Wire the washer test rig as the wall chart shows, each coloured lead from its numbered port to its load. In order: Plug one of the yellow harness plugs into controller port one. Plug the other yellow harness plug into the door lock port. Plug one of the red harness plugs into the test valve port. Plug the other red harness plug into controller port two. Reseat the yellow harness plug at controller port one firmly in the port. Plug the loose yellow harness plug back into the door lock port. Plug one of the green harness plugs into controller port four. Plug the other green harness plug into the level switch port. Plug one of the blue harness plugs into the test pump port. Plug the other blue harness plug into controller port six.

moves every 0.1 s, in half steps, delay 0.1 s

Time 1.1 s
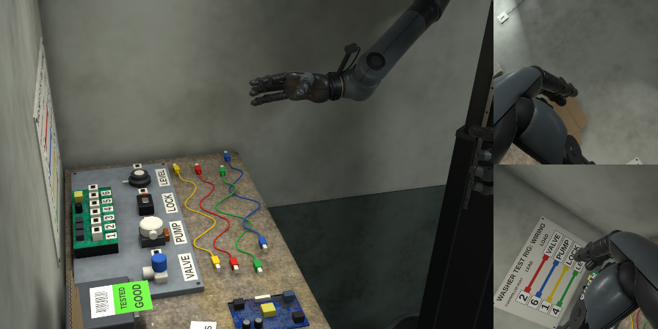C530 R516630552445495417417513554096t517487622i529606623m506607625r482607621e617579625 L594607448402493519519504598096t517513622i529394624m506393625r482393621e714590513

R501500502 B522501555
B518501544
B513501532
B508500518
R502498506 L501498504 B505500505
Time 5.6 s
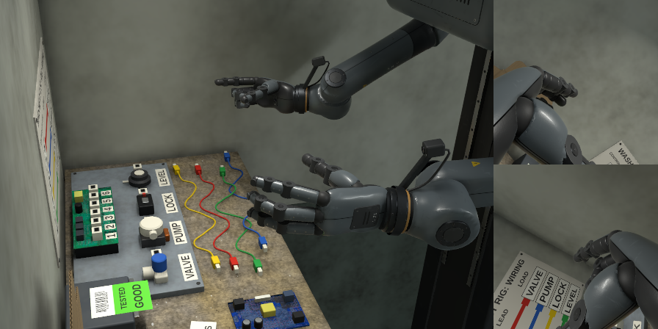C530 R494630556413495450450513586071t517487622i529605624m506545581r487540573e616579576 L517607428421493561561504579096t517513622i529394623m506393625r482393621e653590432

Rm500499494r500500493
hold
R499498496503498500500r500500499
R492496483507490499500
R483494465513480500500e492506503
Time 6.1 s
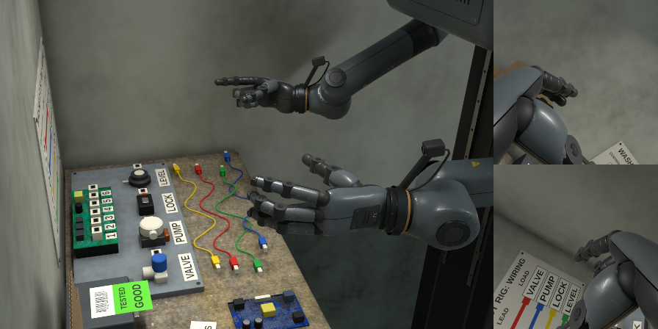C530 R494629555415496447447511584071t517487622i529605624m506544575r487540567e616579577 L517607428421492561561504579096t517513622i529394623m506393625r482393621e653590432

R479492448520470499500e488510502
R478492433529462498500e485510507
R478494421537456499500e480512513
R481502415546452497500e476514514
R487510416556448496500e473514514
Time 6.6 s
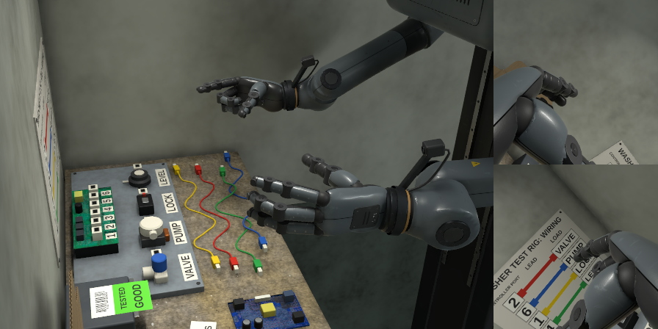C530 R489629534440518422420490559071t517487622i529605624m506544575r487540567e612582579 L517607428421492561561504579096t517513622i529394623m506393625r482393621e653591432

R490518423566446496500e470514516
R494528438573450496500
R494532461580454498500
R492532486587460500500e461514521
R484528512591468502500e458514521
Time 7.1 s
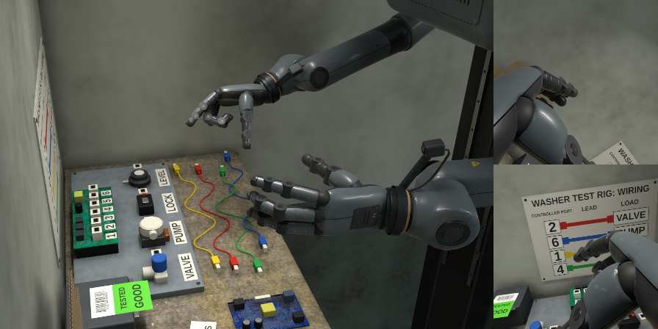C530 R488638521475574437405469501071t517487622i529605623m506544575r487540567e602587583 L517607428421492561561504579096t517513622i529394623m506393625r482393621e653591432

R476518537592478503500e461512516
R469502558590488507500e465512510
R466484570587498510500e469510506
R467468577581506512500e472510507
R469452576574510515500e475508504
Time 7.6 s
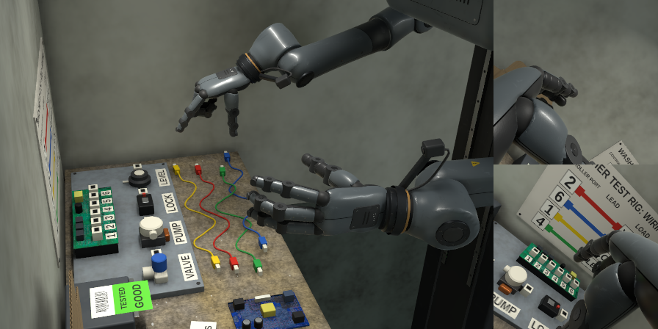C530 R480638539471595511408476469071t517487622i529605623m506544575r487540567e593589586 L517607428421493561561504579096t517513622i529394623m506393625r482393621e653590432

R473442572566512516500e477508503
R480438562555516515500e478506502
R491444553544516514500
R507464551535516508500
R519486543524516501500e519504485
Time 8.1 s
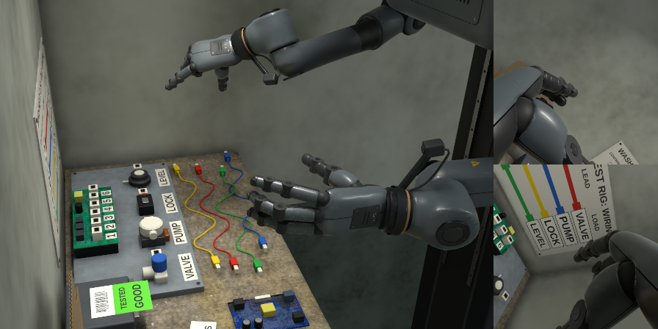C530 R476623558465574558407479471071t517487622i529605623m506544575r487540567e589590587 L517607428421493561561504579096t517513622i529394623m506393625r482393621e653590432

R518496529513512500500e519504482
R510498513506506501500e511502491
R502502503
hold
hold
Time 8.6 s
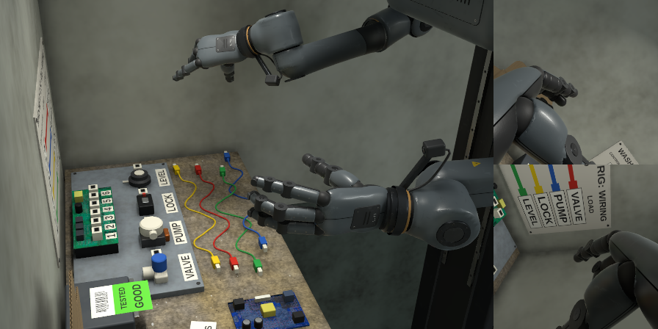C530 R478622562469570564405481475071t517487622i529605623m506544575r487540567e592591584 L517607428421492561561504579096t517513622i529394623m506393625r482393621e653590432

hold
R500502500 L500504500
R502512499e500512500 L500512500e500512500
R500526500e500528500 L500526500e500528500
R500538500e500538500 L500538500e500538500
